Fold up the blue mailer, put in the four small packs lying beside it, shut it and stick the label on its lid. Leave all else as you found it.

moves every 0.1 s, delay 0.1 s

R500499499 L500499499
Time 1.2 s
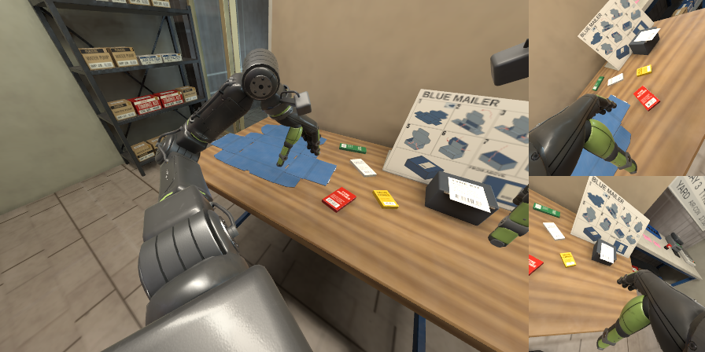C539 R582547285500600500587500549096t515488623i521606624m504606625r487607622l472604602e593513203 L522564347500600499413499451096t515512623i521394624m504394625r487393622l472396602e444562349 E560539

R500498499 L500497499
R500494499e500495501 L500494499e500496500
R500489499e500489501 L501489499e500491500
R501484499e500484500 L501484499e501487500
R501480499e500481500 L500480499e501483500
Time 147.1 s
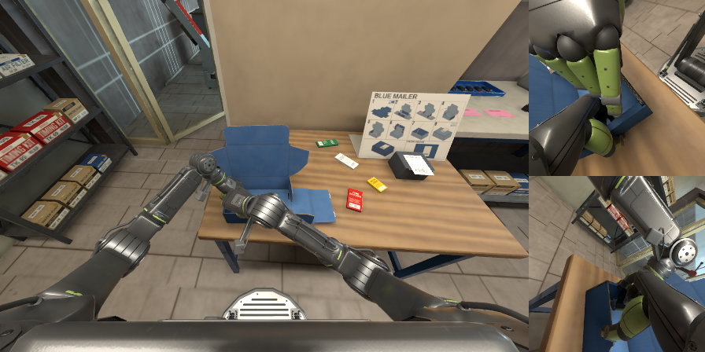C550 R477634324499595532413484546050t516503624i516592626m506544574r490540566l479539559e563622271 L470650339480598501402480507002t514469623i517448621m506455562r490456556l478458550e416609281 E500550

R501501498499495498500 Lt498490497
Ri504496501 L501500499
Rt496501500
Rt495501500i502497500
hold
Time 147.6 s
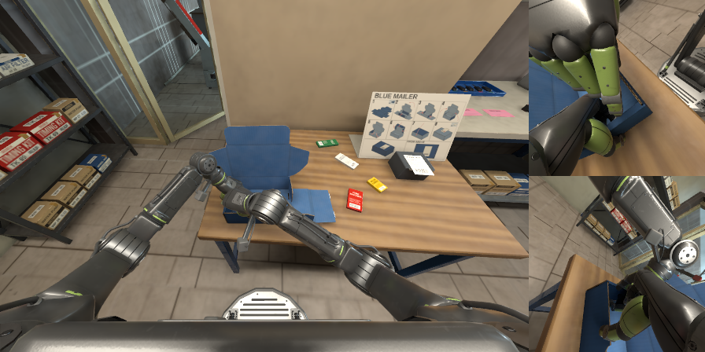C550 R477633324499595531411485543050t517502624i517590626m506544574r490540566l479539559e564621272 L470650339480598501402480507002t514468623i517448621m506455562r490456556l478458550e416609281 E500550

Rt495502500 Lt499488496i501505498
Rt497504500i499496500 L502500499t499487496i501506498
Rt498509500i499492500m500500497r500500497l500501498 L503500499t499486496
Rt499508500i499494500l501500497 L504500499i501506497
Rt499505500i500496500m500500497r500500497 L504499499t499487496i501505498
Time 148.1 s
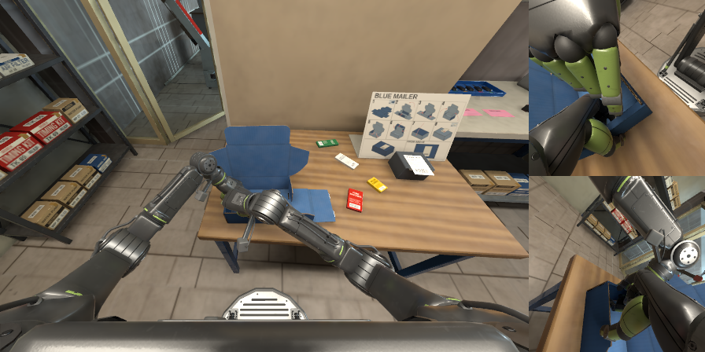C550 R477634323499595531411485543046t516505625i515588625m506544573r490540564l479539558e564621272 L470650339479598501402479507002t514469623i517449621m506455562r490456556l478458550e416609281 E500550

R501502499t499501500i501499500m500500497r500500497l500500498 Lt499488497i501503499
Rt499500500i501500501r500501498 L503500499t499489497i500502499
Rt499499500i501501501m500500499 Lt499490497i500501499
Rm500500501r500501501 Lt499491498
Ri501502500r500500502l501500501 Li501500500
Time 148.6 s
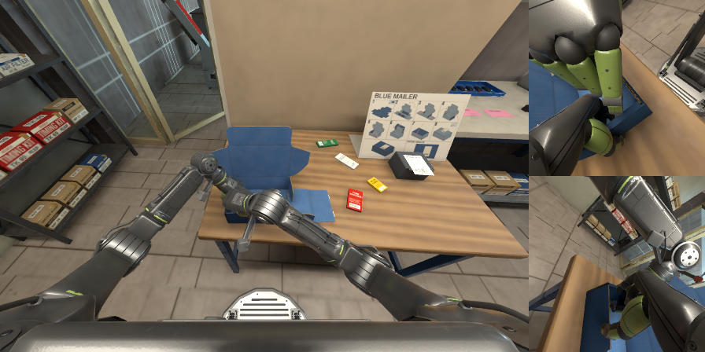C550 R477633324499595531411485543045t517505625i514587626m506544569r490541561l478539556e564621272 L470650339479598501402479507003t514469624i517448621m506455562r490456556l478458550e417609281 E500550

Rt498499500m500500502 Lt500488497i501502500
Ri501503500l500500502 Li500503499
R501499499m500500502r500500501
R500497499 Lt500489497i500501500
R498496499r500500501 Lt500490497i500499500
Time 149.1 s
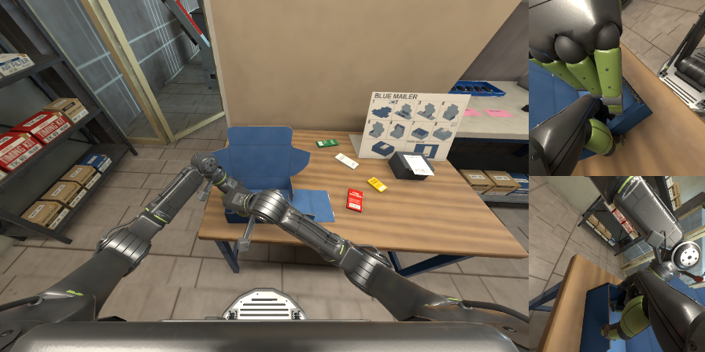C550 R477633324500595531411486543046t516504625i514587626m506544572r490541564l478539558e563621273 L470650339479598501402479507002t514469624i517448621m506455562r490456556l478458550e417609281 E500550

R497497499 Lt500491497
R497501499 Lt500492498
R498504499 L502500499t500491497i500502499
R499507499 Lt501487496i501505498
R500509499 Lt501486496i501506498
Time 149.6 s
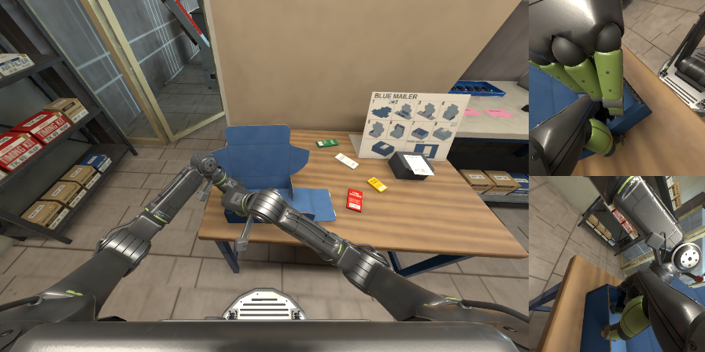C550 R476633324499595531411485543046t515503625i514585626m506544572r490541564l478539558e562621273 L470650339480598501402480507002t514468623i517447621m506455562r490456556l478458550e416609281 E500550

R501509499r500500501 Lt501485496i501507498
R501510499
Rm500500501l501500501
Lt501488496i501504498
Lt501490497i500501499
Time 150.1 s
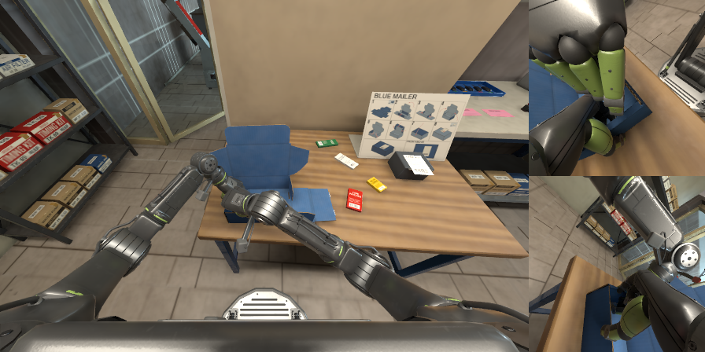C550 R476634324497595532411483542046t515503625i513585626m506544573r490541565l479539559e563621272 L470650339480598501402480507002t514468623i517448622m506455562r490456556l478458550e416609282 E500550

Lt501492498i500499500
Lt501493498
Lt501494499
L502500499t500497500
Lt500501500
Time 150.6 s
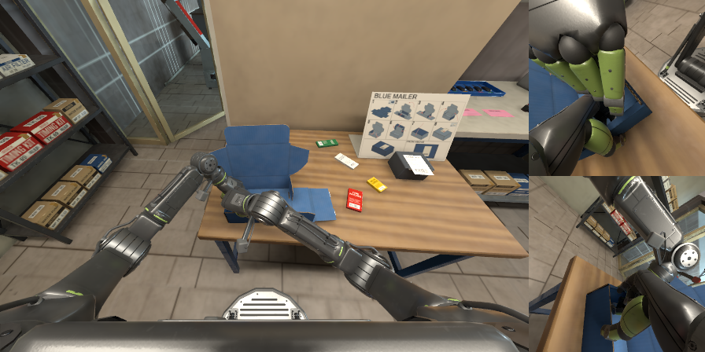C550 R476634324497595532411483542046t515503625i512585625m506544573r490541565l479539559e563621272 L470650339480598501402480507003t514469624i517447622m506455562r490456556l478458550e416609282 E500550

Lt500502500i500498500
R500509500 L502500499t500503499i500496500
L502500499
hold
L502500500t501500500
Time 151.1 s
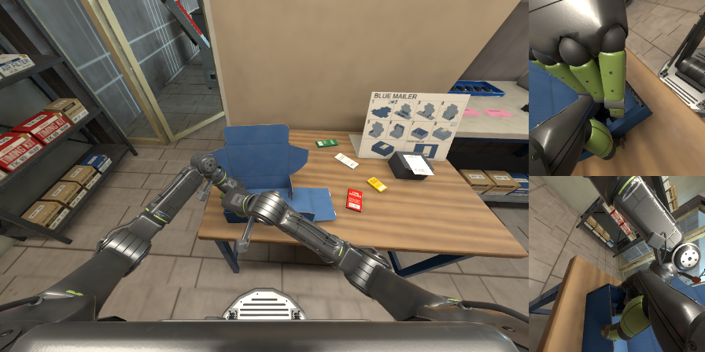C550 R476634324497595532411483542046t515504625i512586625m506544573r490541565l479539559e563621272 L470650339480598501402480507010t513474623i517443622m506455562r490457556l478458550e416609282 E500550

hold
L502499499
L502499499t500498500
hold
Lt500497500
hold
R501506499 Lt500496500
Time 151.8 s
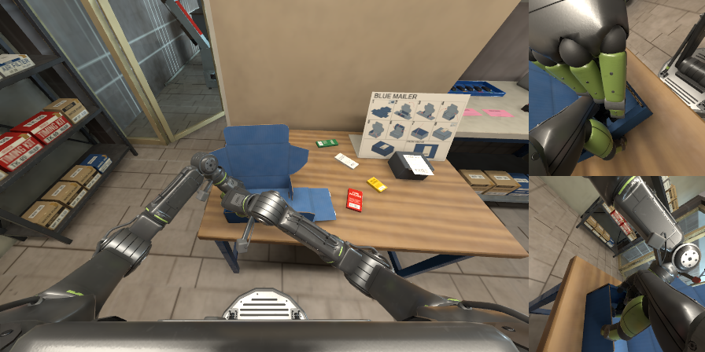C550 R476634324497595532411483542046t515504625i512585625m506544573r490541565l479539559e563621272 L471650339480598501402480507011t514474623i517443622m506455562r490457556l478458550e416609282 E500550

R502502499
R501498497
R501494495
R500491494 Lt500498500
R500491495
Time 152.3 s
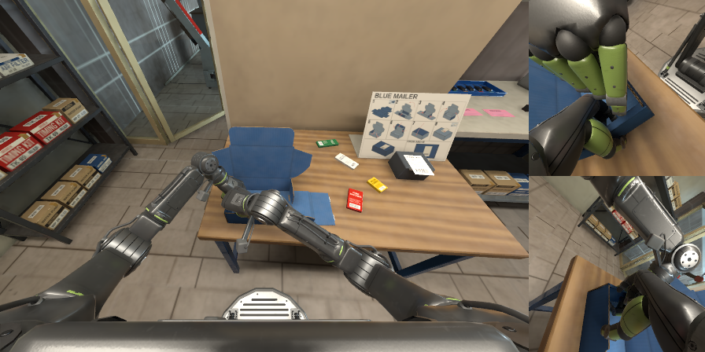C550 R477632322499595531411486543047t515504625i515589626m506544573r490541565l479539559e563621272 L471650339480598501402480507009t514473624i517443622m506455562r490457556l478458550e417609281 E500550

Rt500499500i500502500m500500501r500499501l500500501
R501497498
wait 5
R501499499 Lr500500501
Lt500499499
hold
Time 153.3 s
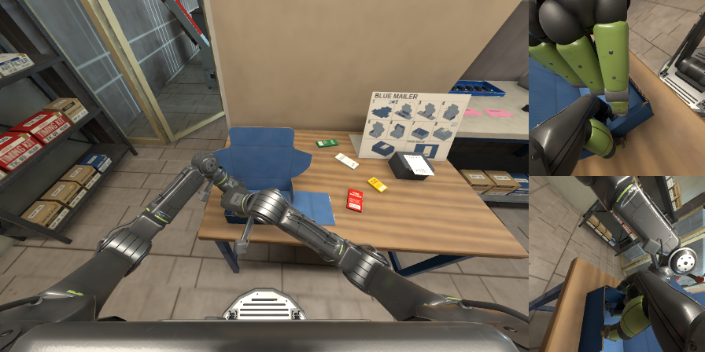C550 R477631321500595531411486542049t515503625i515591626m506544574r491540566l479539560e563621273 L471650339480598501402480507009t514473623i517443622m506455562r490456557l478458550e417609281 E500550

hold
hold
R520491492 Lr500500499
R540484485499500500500
R550486484497499500500
R553492486495499500500
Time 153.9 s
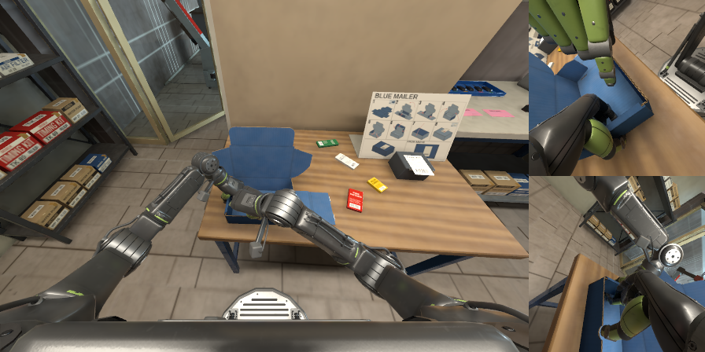C550 R490626317499596529410487542049t515503625i515591626m506544574r491540566l479539560e574620270 L471650338480598501402479507009t514473623i517443622m506455562r490456556l478458550e417609281 E500550

R555497487492499499500 Lt500500501
R557500487491499499500
R558500488491498499500
R557501488491498500500
R557501488490499500500
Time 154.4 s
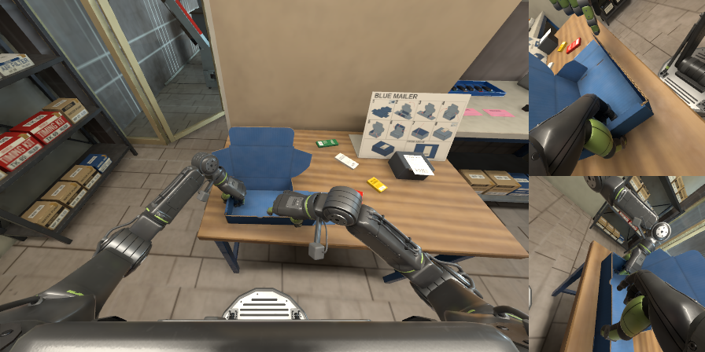C550 R520626310499599515409493541049t515503625i515591626m506544574r491540566l479539560e602610259 L471650339480598501402480507009t514473624i517443622m506455562r490456556l478458550e416609281 E500550

R557501488490499499500
R557501489491498499500 Lt500499499
R552500489492498500500
R532499493495499500500
hold
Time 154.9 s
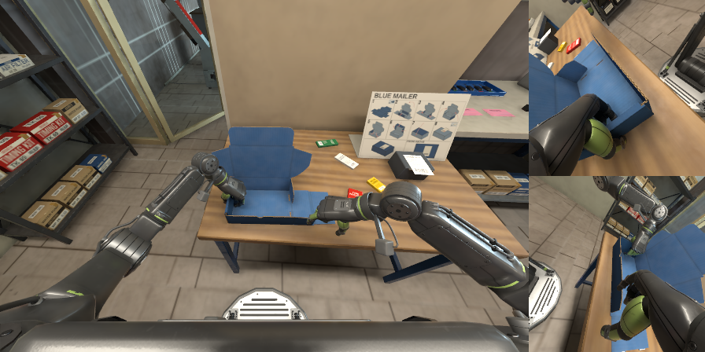C550 R547627304499600500408499539049t515503625i515591626m506544574r491540566l479539560e623590244 L471650339479598501402479507009t514473623i517443622m506455562r490456556l478458550e416610281 E500550

hold
hold
hold
hold
R499500498
hold
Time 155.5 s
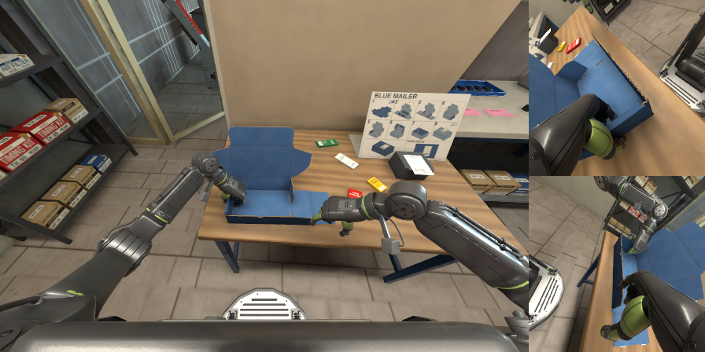C550 R547627304500600500408500539049t515503625i515591626m506544574r491540566l479539560e623590244 L471650339479598501402479507009t514473623i517443622m506455562r490456556l478458550e416609281 E500550

hold
R499499499 Lt500499500
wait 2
L499499500500496501500t501507500i499490502m500500502r500500503l500500503
L500498501501494502500t501509501i498486503m500501507r500502506l500501503
L501498501501495503500t501510501i498486503m500501506r500502505l501502506
L502499500500498504500t501504501i499490502m500500506r500502506l500501503
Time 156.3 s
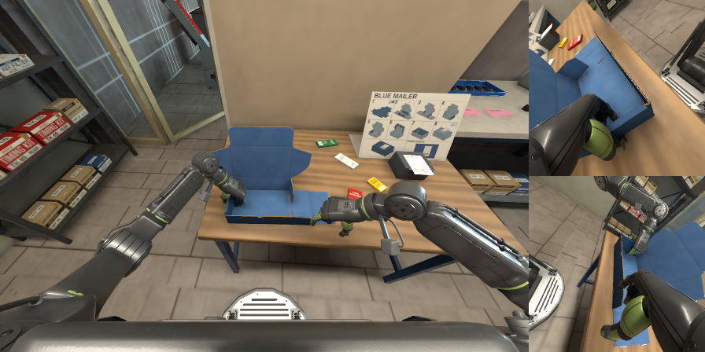C550 R547627304500600500408500539049t515503625i515591626m506544574r491540566l479539560e623590244 L471649339477597501403477501019t515479624i516435624m506456567r490458560l478459553e417610282 E500550

L503500499500500504500i498490502m500500502r500502504l501502504
L503501499500500504500t500499500i499489501m500500502l501501503
L502501499500500504500i499488501m500500502r500500502l501501503
L502501499t500498500i499487501m500500502r500500501
L502501499500500502500i498487501m500500502l500500501
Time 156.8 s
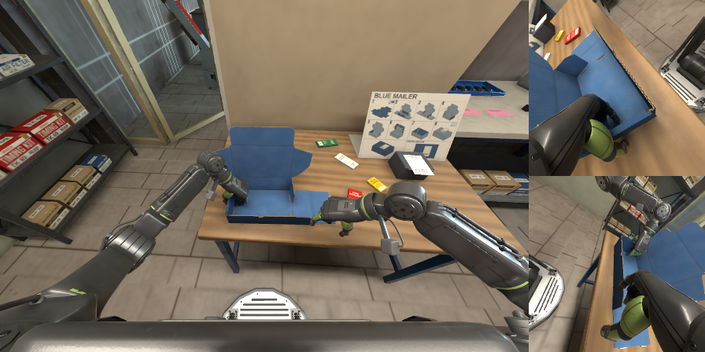C550 R547627304500600500408500539049t515503625i515591626m506544574r491540566l479539560e623590245 L472649340471596500404471500024t515482624i516430624m506456571r490460566l479461558e419609284 E500550

Lt500499500i498488501m500500503l500500501
Li498488501
Li498488502
L499501498499501500500
L499494499499501496500
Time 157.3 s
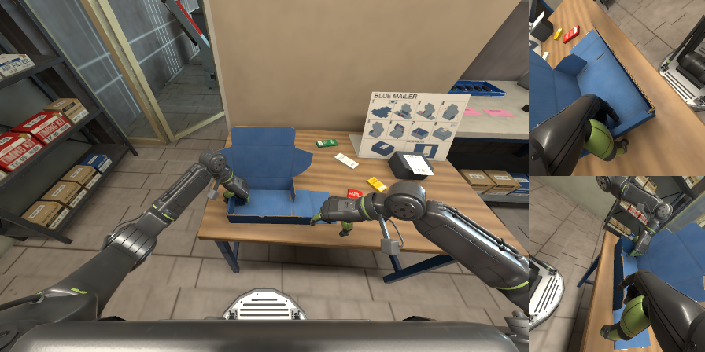C550 R547627304500600500408500539049t515503625i515591626m506544574r491540566l479539560e623590245 L472648340470595501405470500024t515480624i515427625m506456574r490460566l479461560e419609284 E500550

L499485500500500493500
L497477500500500491500i500499500
L495472499500500490500i501507499
L492471500500499488500i502509499
R499499499 L491472500500500485500i501507499
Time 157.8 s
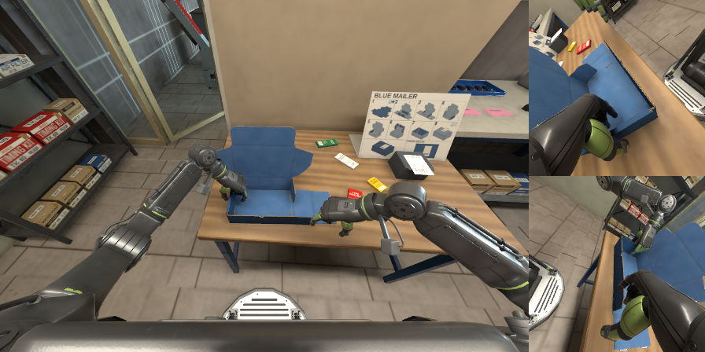C550 R547627303500600500408500539049t515503625i515591626m506544574r491540566l479539560e623590244 L471638340484599500401484501027t515480624i514421626m506456574r490460566l479461560e414607283 E500550

L488478500500500484500
L485484500500499484500
L483491500500499487500
L483499499500500490500
L489505499
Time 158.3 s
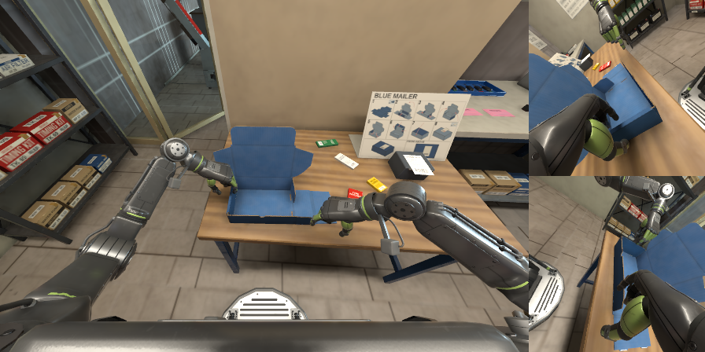C550 R547627304500600500408500539049t515503625i515591626m506544574r491540566l479539560e623590244 L465630340511599500401511500025t515480624i515425625m506456574r490460566l479461560e408608277 E500550

L495508499
L499508499500500500500
L500507499
L500508499
L499508499
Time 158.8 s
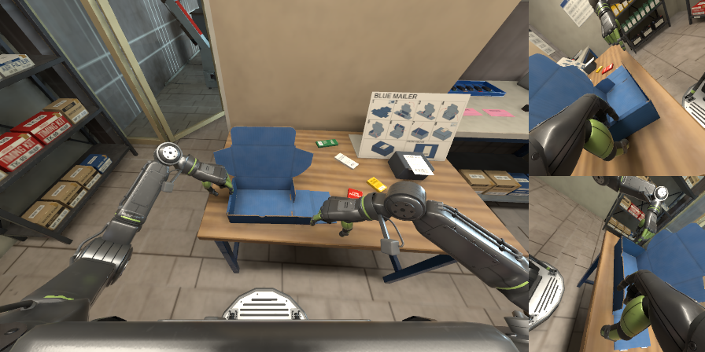C550 R547627304500600500408500539049t515503625i515591626m506544574r491540566l479539560e623590245 L464632340515599500401515501025t515480624i515426625m506456574r490460566l479461560e408609277 E500550

L499508499
hold
hold
L500495499t500506500i500494501
L504483499500499503500t500518500i501479500
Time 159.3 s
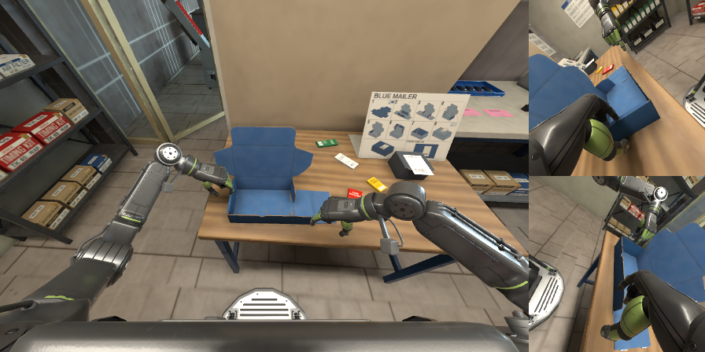C550 R547627304500600500408500539049t515503625i515591626m506544574r491540566l479539560e623590245 L464632341516599500401516501025t515480624i515425625m506456574r490460566l479461560e408609277 E500550

L520477499502497504500t500527500i501468498e508500508
L535481497504494506500t500526499i501477498e516503509
L546489495505492508500i500488498
L548498495505492509500
L541513497504494506500
